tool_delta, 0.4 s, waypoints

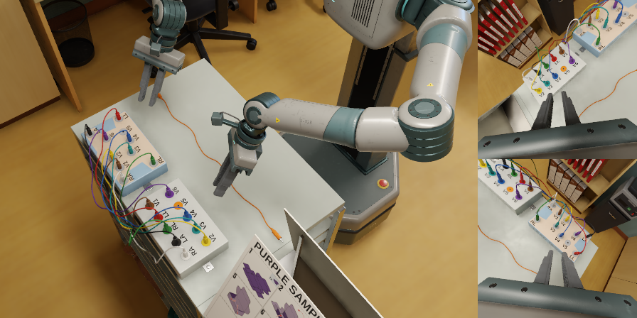R -259 1092 942, -32 89 -32, -91 -20 36, 22. L -49 1092 652, -40 89 -22, -8 21 98, 22. Base. Camera 1241, 0 83 56, 100 0 0

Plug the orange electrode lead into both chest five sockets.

R474491479500460458500 L469501479500461543500
